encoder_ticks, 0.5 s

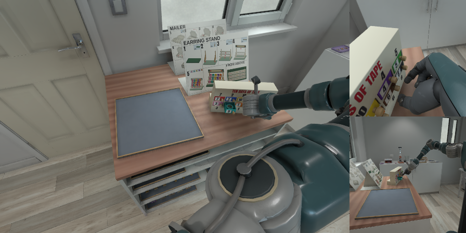R joints 63 118 -109 107 -150 64 2, 139 -724 895, 38 -52 -77, -81 -59 0, 12, tips 15 27 124, 15 66 125, 6 43 74, -10 40 66, -21 39 59. Torso joints 700. Base. Head -50 48. Camera 100 -67 1421, 43 -51 -74, -77 -64 0
2760,3396,811,3267,336,2779,2076,12,15,27,124,15,66,125,6,43,74,-10,40,66,-21,39,59,700,0,0,2048,1480,2591

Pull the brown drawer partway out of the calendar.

2761,3378,812,3238,345,2770,2070,12,15,29,124,15,66,125,7,43,73,-10,40,66,-21,39,59,700,0,0,2048,1480,2591
